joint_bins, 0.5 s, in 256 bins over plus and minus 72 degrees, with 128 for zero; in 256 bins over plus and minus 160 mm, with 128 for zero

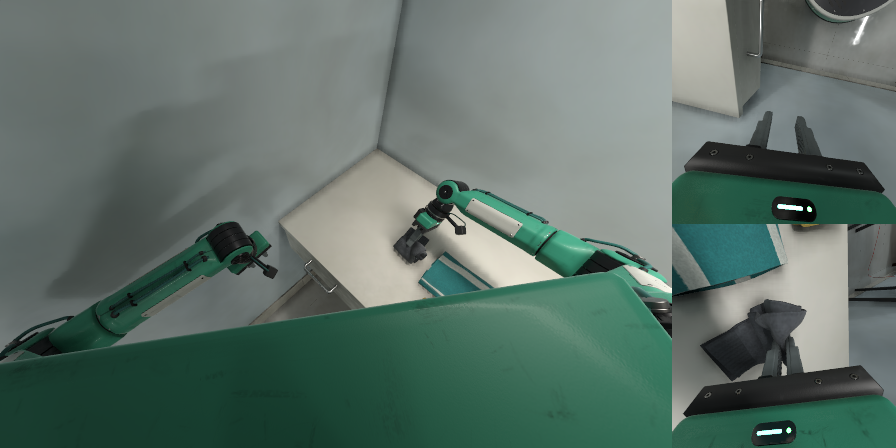R joints 25 50 -47 86 86 -79 -12, 471 -319 868, -26 45 -85, -42 74 52, 8. L joints 25 41 -57 121 30 -90 98, 448 172 941, 26 -1 -97, -56 81 -16, 34. Torso joints 834. Base. Camera 123 -11 1610, 52 -8 -85, -14 -99 0

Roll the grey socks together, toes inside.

135 118 129 95 138 115 101 52 128 128 128 128 128 128 128 80 128 128 128 128
